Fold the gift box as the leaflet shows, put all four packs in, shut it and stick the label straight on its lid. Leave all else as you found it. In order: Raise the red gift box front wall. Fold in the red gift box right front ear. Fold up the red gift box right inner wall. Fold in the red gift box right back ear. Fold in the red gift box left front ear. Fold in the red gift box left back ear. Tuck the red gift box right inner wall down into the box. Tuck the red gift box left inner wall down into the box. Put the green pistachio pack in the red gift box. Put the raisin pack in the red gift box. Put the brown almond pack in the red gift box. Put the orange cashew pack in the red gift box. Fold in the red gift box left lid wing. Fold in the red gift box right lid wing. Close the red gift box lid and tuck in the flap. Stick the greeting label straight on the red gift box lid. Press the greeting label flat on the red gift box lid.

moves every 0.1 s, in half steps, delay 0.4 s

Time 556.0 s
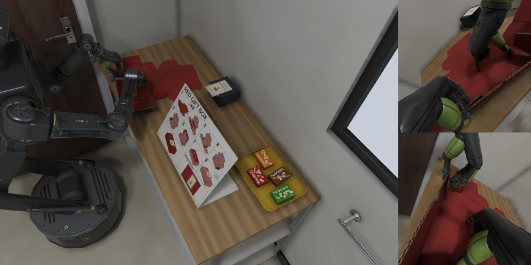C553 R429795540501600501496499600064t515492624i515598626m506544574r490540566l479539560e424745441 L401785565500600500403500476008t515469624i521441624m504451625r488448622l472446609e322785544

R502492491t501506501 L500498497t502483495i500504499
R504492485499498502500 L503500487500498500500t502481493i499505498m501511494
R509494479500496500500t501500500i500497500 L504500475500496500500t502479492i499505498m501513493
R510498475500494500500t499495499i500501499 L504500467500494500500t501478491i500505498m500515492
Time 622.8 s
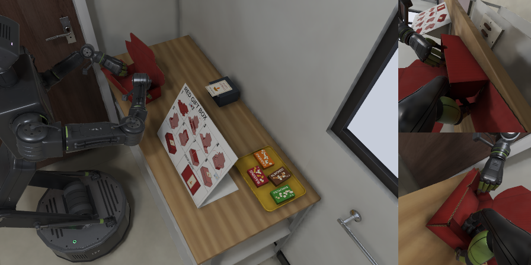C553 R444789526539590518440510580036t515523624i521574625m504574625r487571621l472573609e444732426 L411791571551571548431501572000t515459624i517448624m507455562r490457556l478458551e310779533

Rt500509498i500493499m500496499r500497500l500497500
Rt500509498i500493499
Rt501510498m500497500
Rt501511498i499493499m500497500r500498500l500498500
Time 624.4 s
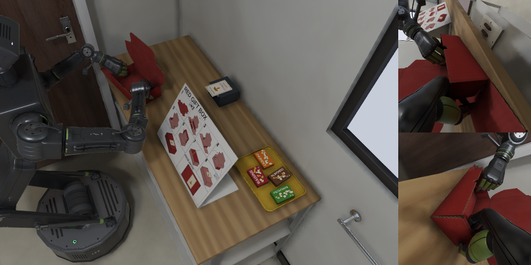C553 R447789526545584532440501580017t515534623i521567625m504565625r487562622l473563609e445736419 L411791571551571548431501572000t515459624i517448624m507455562r490457556l478458551e310779534

Rt503522491i500483494m501491497r500496499l500498500
hold
hold
Rt502520492m500493497r500496499l500499500
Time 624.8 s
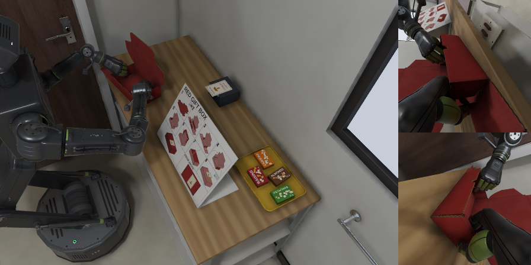C553 R448790525543584533440500580012t515536623i521563625m504563624r488561621l473562609e445736418 L411791571551571548431501572000t515459624i517448624m507455562r490457556l478458551e310779533

Rt501517494i499491497m500494498r500495498
R499498502t501512496i499493498m500496498r500496499l500499500
R500498503t501509497i500495499m500496499l500499500
R500502503t501507498i500496499m500497499 Lt509471486i505523488
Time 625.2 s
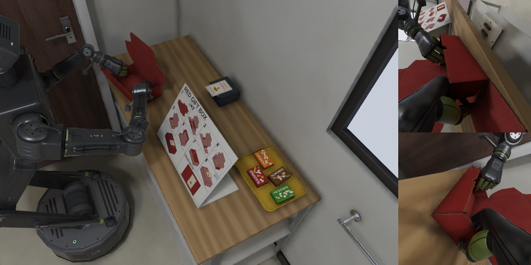C553 R448790525544584532440500580004t515539622i521558623m505559624r488560621l473561609e445736418 L411791571551571549431500572000t515459624i517448624m507455562r490457556l478458551e310779533

R499506502t500506498i500497499m500498499
R498510499t500506498i500498499
R498514499t500506498
R498516499m500498500l500498500
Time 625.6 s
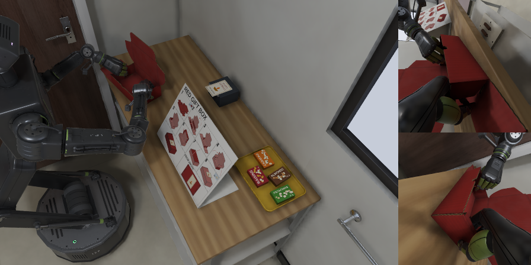C553 R448790526544584532440500580005t515538623i521558624m504559624r487559621l472560610e445736418 L411791571551571549431500572000t515459624i517448624m507455563r490457556l478458551e310779533

R498518499t502506499i500499500r500498499
R498516499m500499500
R500516497
R500514497t503507498r500499500
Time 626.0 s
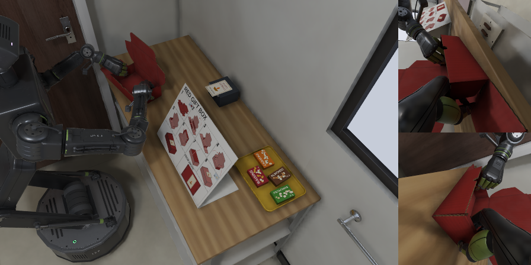C553 R448792526544584533440500580006t513537623i521557624m504558623r487558621l472559609e444738419 L411790571551571549431500572000t515459624i517448624m507455563r490457556l478458551e310779533

R500514497m500498500
hold
hold
R500510500t503510497i500498500m500498499r501498499l500499499
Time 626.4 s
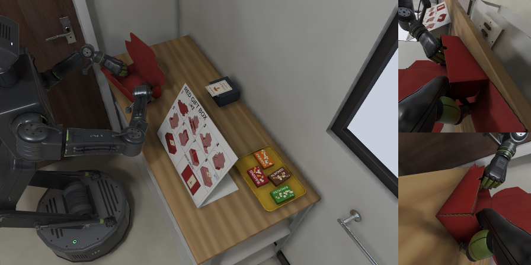C553 R448794526544584533440500580006t514536623i521557624m504558624r487558621l472558610e444739419 L411791571551571549431500572000t515459624i517448624m507455563r490457556l478458551e310779533

R502512501499498502500t504519493i499493498m500496498r501497499l500498499
R504512501t505525490i499491497m500494497r501497499
R506512502498498499500
R502510501
R500510497499502502500
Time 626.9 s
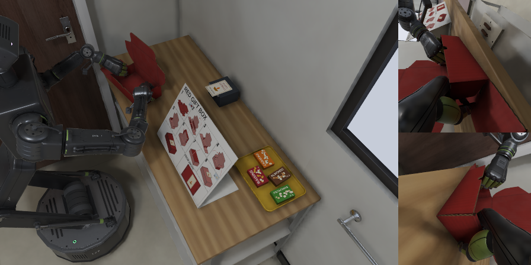C553 R448794526543584534440499580005t514536623i521556624m504557624r488558621l472558609e444739419 L411790571551571549431500572000t515459624i517448624m507455563r490457556l478458551e310779533

R501510498l501499500
R503512500499500502500
hold
hold
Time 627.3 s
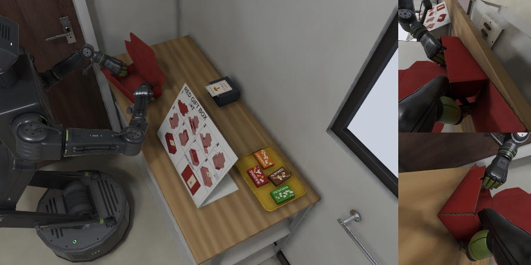C553 R449794526544583534439500579004t514537623i520556624m504557624r488558621l472558609e444739419 L411791571551571549431500572000t516459624i517448624m507455563r490457556l478458551e310779533

R502504501 L500502500
R503500500 L501500498
R505498491 L505498494500502500500
R508498481500504500500 L510498488501504498500
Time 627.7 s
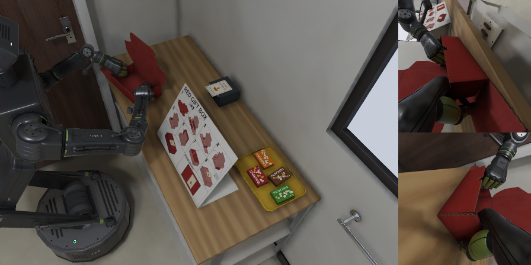C553 R449794527543583534439500579004t514537623i520556624m504557624r488558621l472558609e444739420 L411790571551571549431500572000t516459624i517448624m507455563r490457556l478458551e310779533

R510500472500506500500 L515500479503506500500
R512500463500508500500t506524490i500489496m500492497l500498499e509496469 L520500472503508500500
R514500457502510501500 L522500469500508500500
R515500456502510501500 L526500467500508500500e522508495
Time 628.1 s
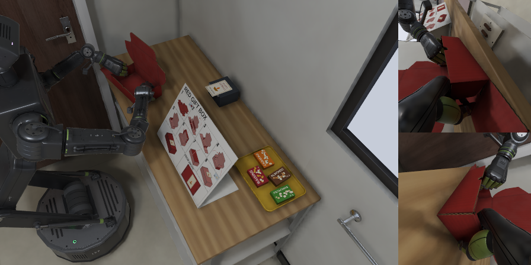C553 R450794525543584533439500579004t514538623i520557624m504558624r488558621l473558609e444738418 L412790570552571548432501573000t516459624i517447624m507455562r490457556l478458551e311779534

R514500454499510502500 L528500466500510500500e523508493
R515500453499510502500 L529500464501510498500
R516500451500512500500 L529500464501510498500
R515500450502512501500 L529500464500510500500
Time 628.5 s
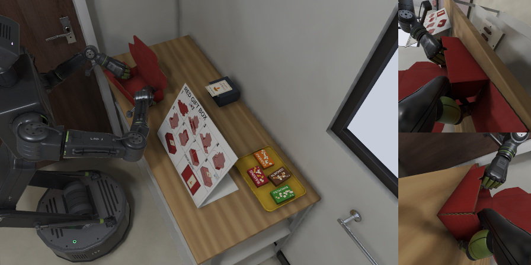C553 R452794517545584531444500583004t515538623i521556624m504557624r488558621l472558609e446738410 L417790564554571545436500577000t516459624i517447625m507455562r490457556l478458551e314780533

R514500454502510501500 L529500464500510500500
R514502457500510500500 L528500466500510500500
R511502460500510500500 L524500470500508500500
R510500465500508500500 L521500474501506498500
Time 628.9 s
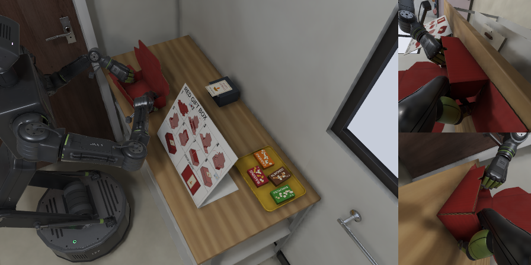C553 R455794507547584527450500587004t515538624i521556624m504557624r488558621l472558609e447739401 L424790556558571541442500581000t516459624i517447625m507455562r490457556l478458551e319781533

R510502472500508500500 L519500477501506498500
R508502478 L514500483e516504493
R504500485 L508500491500502500500e511502493
Rm501491496l500499500 L501500496500502500500e504500498
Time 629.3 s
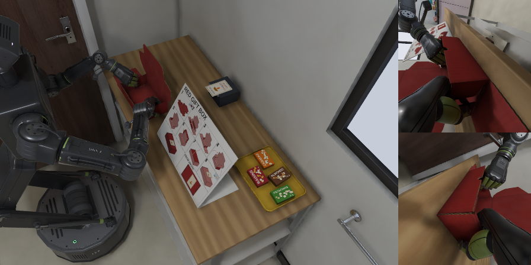C553 R458794499549584524456500590004t515538624i521557624m504557624r488558621l472558609e446739393 L429790549560571537447500585000t516459624i517447625m507455562r490457556l478458551e324781533

R500502497502502501500
hold
hold
R500498503499502502500t504519493i500492497m500493497r500497499 Lt506477490i503518492
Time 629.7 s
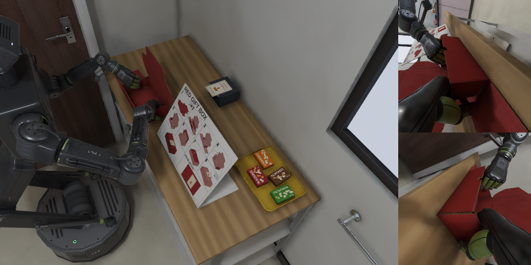C553 R459794496550584523457500590004t515538624i521556624m504557624r488558621l472558609e446739390 L432790547561571536449500586000t516459624i517447625m507455562r490457556l478458551e326782532

R499496507497502503500t501506498i500497499m500498499r500499500l500499500 Lt502492498i501506498
R498492509499502504500t500499500i500501500m500501500r500501500l500501500 Lt500501500i499499500
R498490509499502504500t500498500i500504500m500504500r500504500l500503500 Lt500503500i498497500
R498488509499502504500t500497499i500506500m500506500l500502500 Lt500505500i499496500
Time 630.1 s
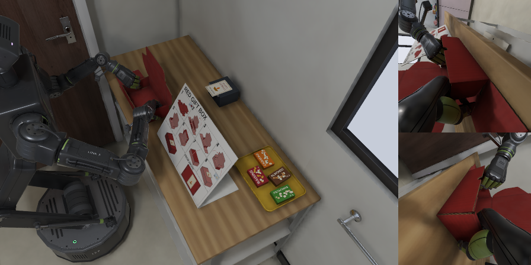C553 R459794495549584523458500591004t515538624i521556624m504557624r488558621l473558609e446740390 L432790547561571536449500586000t516459624i517447625m507455562r490457556l478458551e326782532

R497488507499502504500t501483500i500517501m500513501r500512500l499514500 Lt500519500i499482500m500501505r500502504l501502503
R495490503495502506500t501467499i500528501m500525501r500525501l498525501 Lt500523500i499479500r500501503l500501503
R494492498491500511500t501463499i500533501m500529501r500532501l498531498 Lt500517500i499484500m500501511r500502507l501502505
R493492497490500512500t500476499i500522500r500523500l498524496 Lm500500507r500501504l500501503
